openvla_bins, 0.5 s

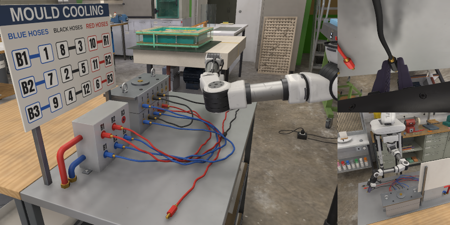R 217 -93 1353, 8 62 78, -99 -4 14, 14. Base. Camera 489, -2 -92 -38

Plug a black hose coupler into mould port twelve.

110 82 93 127 61 102 0 128 128 128
